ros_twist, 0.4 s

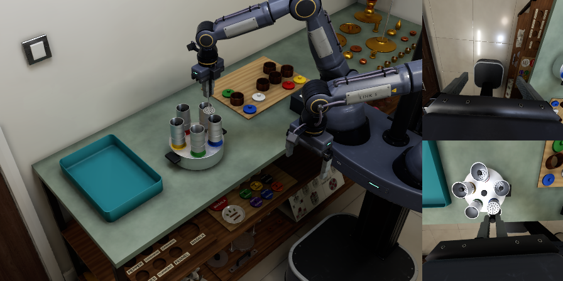R 385 -512 1089, 0 0 -100, -100 -5 0, 12. L 445 -33 1129, 0 0 -100, 0 -100 0, 110. Base. Camera 1230 483 2011, -49 -57 -66, -75 66 -2

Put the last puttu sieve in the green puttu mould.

right_twist: {linear: {x: 0.174, y: 0.051, z: 0.012}, angular: {x: 0.00, y: 0.00, z: 0.00}}
right_gripper: {position: 0.000}
left_twist: {linear: {x: 0.000, y: 0.000, z: 0.000}, angular: {x: 0.00, y: 0.00, z: 0.00}}
left_gripper: {position: 0.110}
cmd_vel: {linear: {x: 0.000, y: 0.000}, angular: {z: 0.000}}
